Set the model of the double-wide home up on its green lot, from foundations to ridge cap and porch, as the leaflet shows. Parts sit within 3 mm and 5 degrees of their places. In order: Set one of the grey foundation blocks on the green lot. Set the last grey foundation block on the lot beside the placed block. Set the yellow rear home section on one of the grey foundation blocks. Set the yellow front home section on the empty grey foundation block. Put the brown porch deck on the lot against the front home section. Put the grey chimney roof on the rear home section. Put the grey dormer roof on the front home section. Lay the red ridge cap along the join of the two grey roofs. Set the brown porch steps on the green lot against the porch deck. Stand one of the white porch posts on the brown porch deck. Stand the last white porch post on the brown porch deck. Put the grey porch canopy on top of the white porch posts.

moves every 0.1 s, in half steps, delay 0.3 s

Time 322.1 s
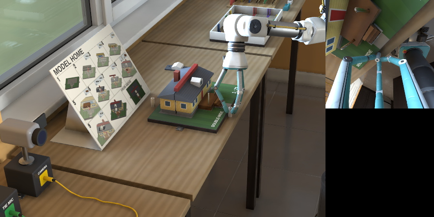C529 R550731660492594467598500478004t500482698i501504699m497499699e645675701

R461432514507570497500e472534438
R457436517507578497500i490492495m510497496e467536430
R455442517504582499500t500508498i489491495m512496496e464534425
R455446517502582500500t500510497i487490493m514495494e462530423
R457454515500576502500t500511497i485489493m515494494e466526427
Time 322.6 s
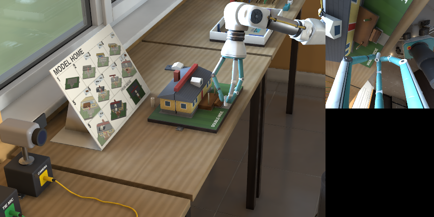C529 R544719662484595473586500449006t500480699i503504700m497499699e641679693

R463460514497570504500t500512496i484488491m517493492e467522432
R467470513497558506500t500510497i485489493m515494493e475516443
R474480510497548506500t500506498i491492495m510497496e482512452
R483494507499534504500t500505499i492493496m509498497e491506466
R489506504500520502500e499504480
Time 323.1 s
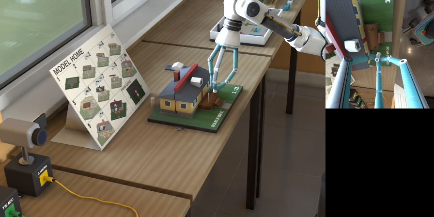C529 R535709667472595485547500412005t500481699i503504700m497499699e634685678

R496508501500510502500
R500506500
hold
hold
hold
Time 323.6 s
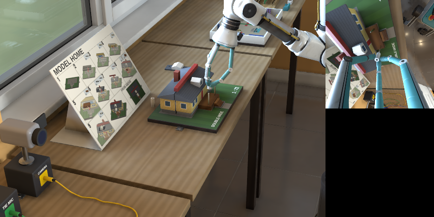C529 R531709668468594490529500404006t500480699i503504700m497499699e634685673

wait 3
R502498498
hold
hold
R502500498502500498500
R501502496503500496500
R497504495503500494500
R495506495503500492500
R495506495503500492500
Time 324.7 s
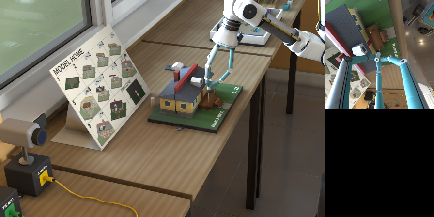C529 R531709668468594490529500404006t500480699i503504700m497499699e634685673

R497508495506500491500
R497508495
R498510498
R500512498
R502512498
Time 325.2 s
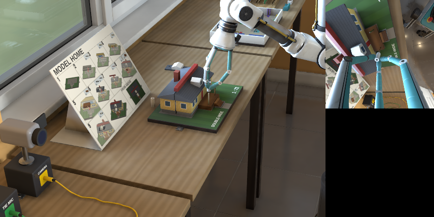C529 R530711668473596493529501404006t500480699i503504700m497499699e629686673

R502512498
R502512498
R502512498
R502512498
R502512498
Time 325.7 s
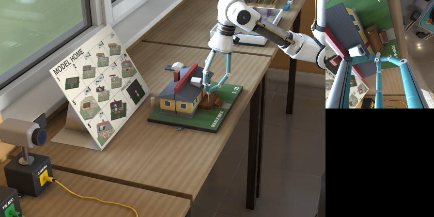C529 R530714668474596494529502404006t500480699i503504700m497499699e630686674

R502512498
R502514498
R502514500
R502514500
R502512498
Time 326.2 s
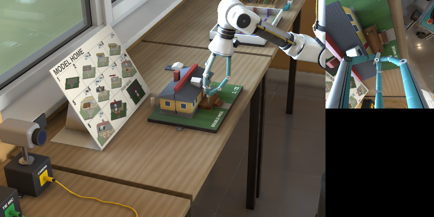C529 R530717668474596494529502404006t500480699i503504700m497499699e632686674

R502512498
R502512498
R502512498
R502512498e503500494
R502512498
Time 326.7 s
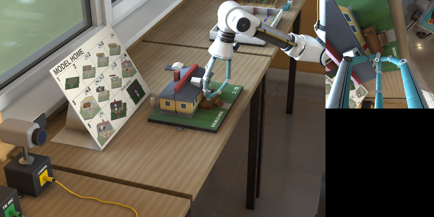C529 R530720668474596494529502404006t500480699i503504700m497499699e633685674

R502512498
R502512498
R502512498
R502510498
hold
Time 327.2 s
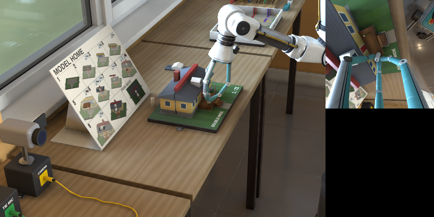C529 R530723668474596494529502404006t500480699i503504700m497499699e635685673

hold
Rt500507498i490492495m510497496
Rt500508498i489491495m512496495
Rt500510497i487490493m513495494
Rt500494500i504500499m498504499
Rt500495500
Rt500494500i505501500m497505500
Rt500496500i505502500m495505501
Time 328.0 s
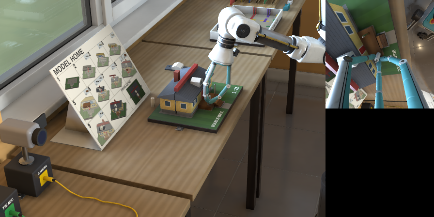C529 R530724668474596494529502404006t500480699i503504700m497498699e635685673

R500498498t500498500m494504501
Rm495503501
hold
hold
Rt500500501
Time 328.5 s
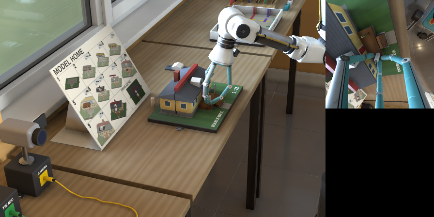C529 R530725668474596494529502404021t500473699i511506699m490505699e635685673

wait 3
R502472500
R500442500
R494410501500504500500e448508497
R486394502498510500500e425510489
R466400509498522500500e405510486
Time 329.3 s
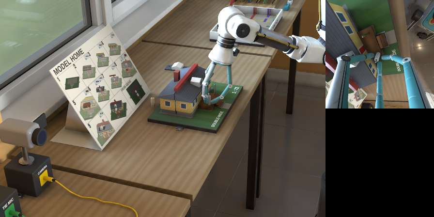C529 R530722668474596494529502404022t500473700i511506699m489506700e634685674

R447414513496534501500e398498550
R425436522494546501500e394486590
R404460528492560501500e388484576
R387480534488570496500e378480552
R373490533485576491500e365468554
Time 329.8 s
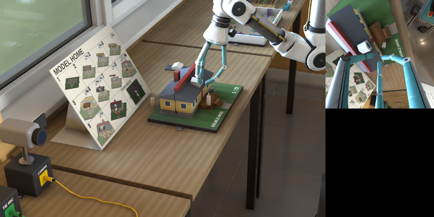C529 R522703670472596496513500401022t500473700i511506699m489506700e617686678

R368494535487578484500e354444587
R368496537486578475500e342418607
R374506538487578469500e344404597
R380526537490574466500e356402573
R399552532493562470500e386412550
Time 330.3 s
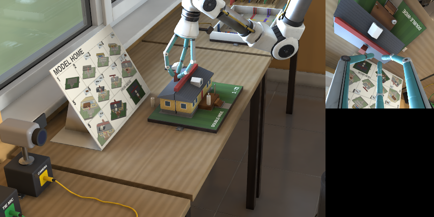C529 R498701677480598501463493407022t500473700i511506699m489506700e589678692

R429574523495544479500e427434536
R461584514498528488500e466466521
R487582506
R498570500
R502554498
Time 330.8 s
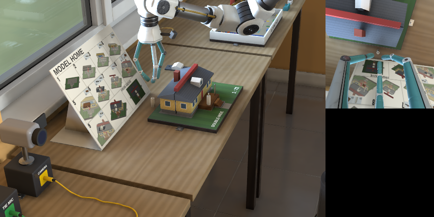C529 R479712683500600501429501429022t500473700i511506699m489506700e566662703

R502536498
R502518498
hold
hold
R504498499
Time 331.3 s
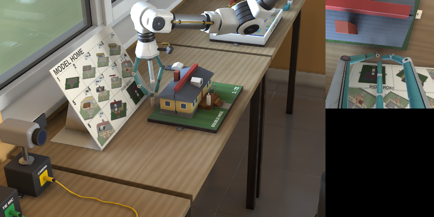C529 R479723683501600501427501431022t500473700i511506699m489506700e567663702

hold
Rt500496500i498499500m502499500
hold
hold
hold
hold
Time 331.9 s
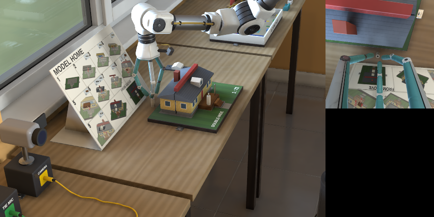C529 R479724683501600501427501431022t500470700i510506699m490505700e568663702

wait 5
R502498498
R500502498
R500508498500500502500
R500510498
R500512498
R502510498
R503510496
R503510496
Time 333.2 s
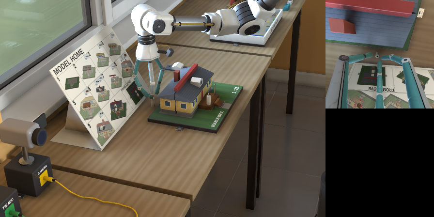C529 R479725683500600500427500431022t500469700i509505699m491505700e568664702

R502512498
R502512498
R502512500
R502510498
R502510498
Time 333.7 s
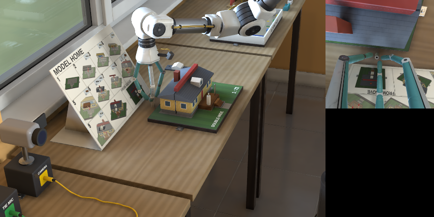C529 R478728683500600500427500431022t500469700i509505699m491505700e568664702

R502508498
R502506498
hold
hold
hold
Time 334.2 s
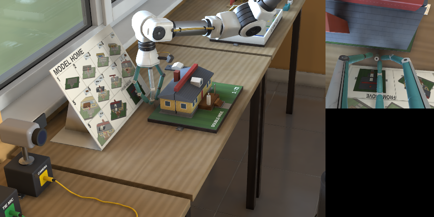C529 R478731683500600500427500431022t500469700i509505699m491505700e569665701

Rt500503500i499499500m502499500
Rt500506500i496498500m504498500
Rm504498500
Rt500506500i496498500m504498500
Rt500506500i496498500m504498500
Rt500506500i496498500
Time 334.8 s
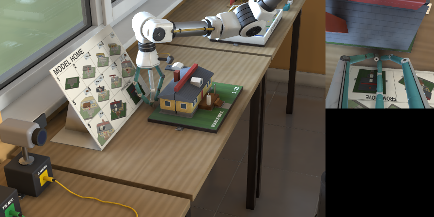C529 R478731683500600500427500431014t500474700i506504699m494503700e569665701

Rt500506500
Rt500503499i496498498m504498498
Rt500507497i490494495m511494495
Rt500512495i484490492m517490492
Rt500514495i483490492m518490491
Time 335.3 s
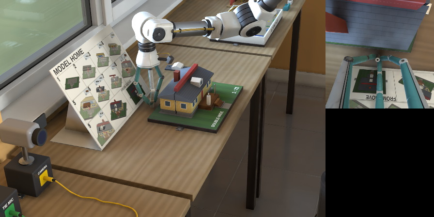C529 R478731683500600500427500431008t500481700i505503700m495503700e569665701

Rt500510497i491493495m510493495
Ri490493495m511493494
Rt500509498m511494495
hold
Rm512493495
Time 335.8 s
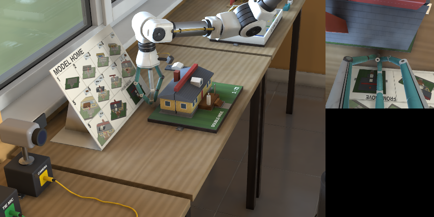C529 R478731683500600500427500431004t500482699i502503699m498501699e569665701

R502494498
R502470498
R502438498t500509497
R504402501
R506378499500498500500e481466531
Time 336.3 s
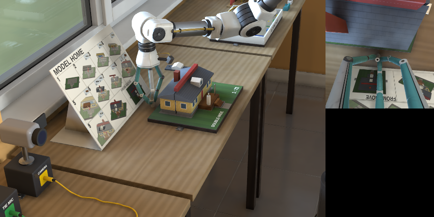C529 R478731683500600500427500431004t500481699i502503699m498501699e569665701

R518364501500490500500e483444564
R534362502500482500500e490420598
R568382503500466500500e513402630
R601408503500450498500t500510497i488491494m513492493e536384648
R627444503498436498500t500511497i486490494m515491493e559364658
